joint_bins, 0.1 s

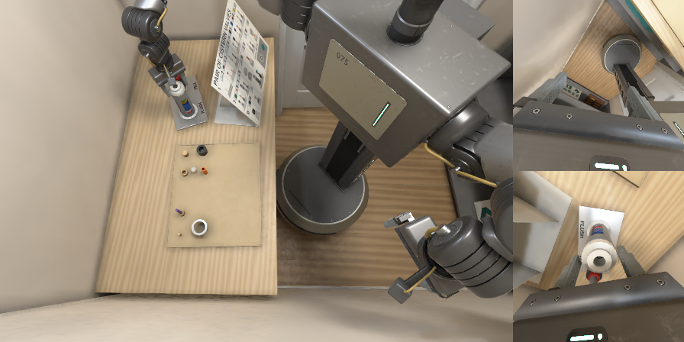R joints 102 74 -117 104 -74 -1 28, 407 -535 182, 0 0 -100, 100 1 0, 67. L joints -11 138 39 140 -59 48 160, 304 317 471, -11 0 -99, -23 -97 3, 110. Torso joints 815. Base. Camera 530 178 1045, -17 -29 -94, -79 62 -5

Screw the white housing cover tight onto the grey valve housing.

127 128 129 128 128 128 83 156 128 128 128 128 128 128 128 255 128 128 128 128
